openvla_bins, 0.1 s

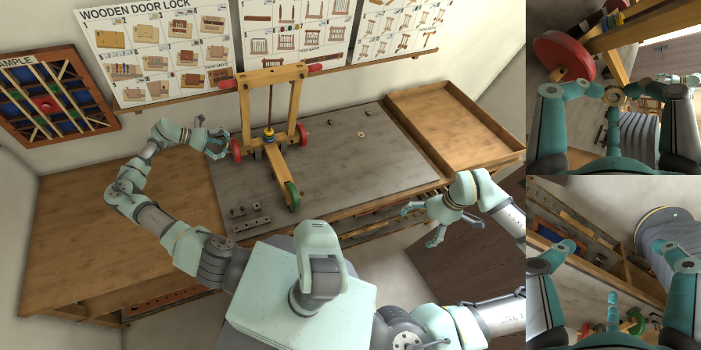R 524 158 857, -2 56 83, -91 33 -24, 118, tips 0 -67 147, 58 33 147, -58 33 147. L -139 -117 1045, 90 17 41, 40 -69 -60, 31, tips 0 24 132, 20 -11 131, -20 -11 131. Base. Camera 1780, 2 -56 -83

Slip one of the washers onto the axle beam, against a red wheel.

128 128 128 128 128 128 212 128 128 128 128 128 128 128 128 128 124 129 139 135 133 117 29 128 128 128 128 128 128 128 128 128 128 128 128
